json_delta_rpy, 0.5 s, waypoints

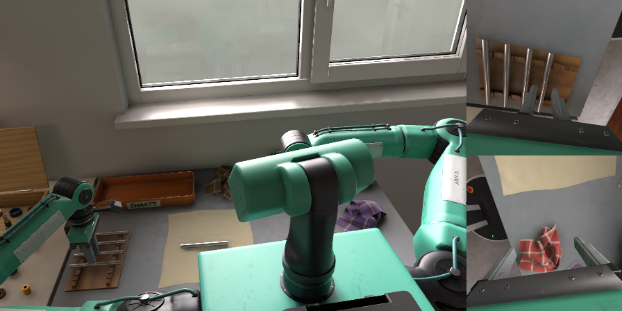R 457 -99 134, -1 0 -100, 100 -7 -1, 110. L 484 452 63, 0 1 -100, -100 8 0, 27. Base. Camera -327 146 829, 85 -10 -52, -14 -99 -4

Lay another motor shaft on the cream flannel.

{"right": {"position": {"x": -0.1, "y": -0.8, "z": -0.1}}, "left": {"position": {"x": -0.4, "y": -0.5, "z": -33.5}, "rotation": {"roll": -0.4, "pitch": -0.3, "yaw": 0.2}}}
